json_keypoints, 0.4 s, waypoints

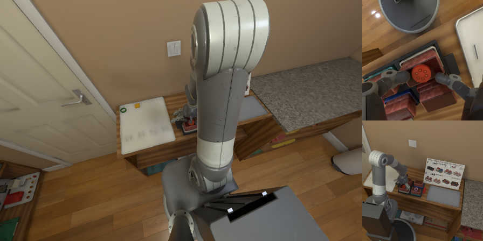R 403 -83 87, 0 0 -100, 55 84 0, 51, tips 0 -38 160, 30 124 157, 0 36 162, -30 124 158. Base. Camera 7 132 789, 51 -19 -84, -34 -94 0
{"arm": {"points": [403.0, -83.3, 207.3, 383.6, -112.8, 87.3, 422.2, -53.6, 87.3], "thumb": [0.0, -38.1, 160.1], "index": [30.3, 124.3, 157.1], "middle": [0.0, 35.8, 162.4], "ring": [-30.3, 123.7, 157.8]}, "base": [0.0, 0.0, 0.000]}

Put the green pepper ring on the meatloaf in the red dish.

{"arm": {"points": [430.9, -47.7, 236.1, 411.1, -77.4, 116.2, 450.5, -18.4, 116.1], "thumb": [0.0, -37.8, 160.0], "index": [30.3, 124.6, 156.9], "middle": [0.0, 35.6, 161.7], "ring": [-30.3, 124.2, 157.4]}, "base": [-0.1, 0.0, 0.002]}
